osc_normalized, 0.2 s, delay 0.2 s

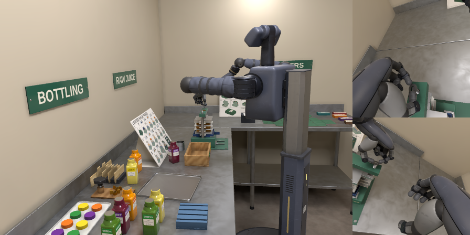R 500 -320 1167, 0 0 -100, 97 26 0, 52, tips 15 13 124, 21 80 125, 4 80 125, -13 81 122, -27 83 109. L 579 -167 1070, -12 -21 -97, -87 49 0, 6, tips 18 -32 107, 18 -61 108, 7 -45 64, -10 -42 57, -22 -41 52. Base. Camera -548 1422 1414, 64 -74 -21, -76 -65 -5

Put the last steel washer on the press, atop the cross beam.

[0.000, 0.000, 0.000, 0.000, 0.000, 0.000, -0.09, 0.000, 0.000, 0.000, 0.000, 0.000, 0.000, 0.000, 0.000, 0.000, 0.000, 0.000, 0.000, 0.000, 0.000, 0.000, -0.006, -0.001, -0.004, 0.086, -0.053, 0.000, 1.00, 0.000, 0.000, 0.000, 0.000, 0.000, 0.000, 0.000, 0.000, 0.000, 0.000, 0.000, 0.000, 0.000, 0.000, 0.000, 0.000, 0.000, 0.000]
